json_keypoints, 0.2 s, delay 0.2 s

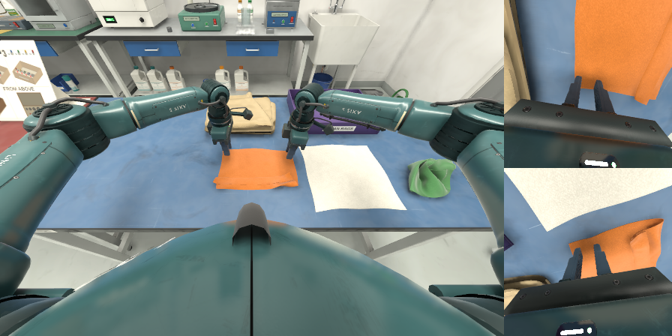R 523 -135 29, 1 7 -100, -100 8 0, 23. L 540 88 31, 0 -5 -100, -100 8 0, 24. Base. Head 0 52. Camera 105 0 468, 62 0 -78, 0 -100 0
{"right": {"points": [521.9, -144.1, 148.8, 544.5, -137.0, 29.2, 501.9, -133.6, 29.0]}, "left": {"points": [540.1, 94.2, 150.9, 517.8, 90.2, 30.9, 562.2, 86.4, 31.1]}, "base": [0.0, 0.0, 0.000], "head": [-0.001, 0.899]}

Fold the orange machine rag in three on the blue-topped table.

{"right": {"points": [494.0, -141.4, 153.1, 525.8, -136.8, 33.2, 463.0, -132.7, 33.3]}, "left": {"points": [509.7, 95.0, 153.5, 477.4, 89.2, 33.8, 540.4, 84.6, 33.7]}, "base": [0.1, 0.0, 0.000], "head": [-0.004, 0.899]}
